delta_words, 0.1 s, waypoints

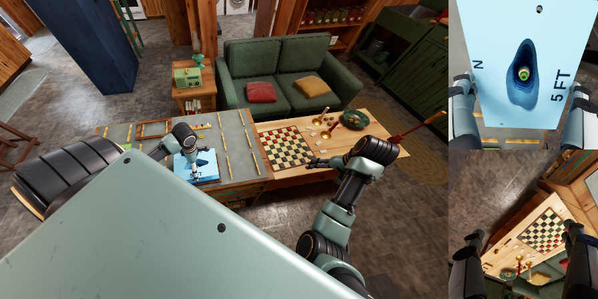R 428 580 243, 8 99 13, -85 0 53, 126, tips 0 -75 146, 12 74 147, -12 74 147. L -143 665 328, 0 100 0, 17 0 -98, 126, tips 0 83 141, 12 -82 142, -12 -82 142. Base. Head 32 58. Camera 757, 0 85 53, 100 0 0

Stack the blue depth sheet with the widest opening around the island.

R near 1 tipnear 1t500500500i500500500m500500500 L right 1 down 6 tipaway 0t500491504i500506502m500509504 B501500500 E499500
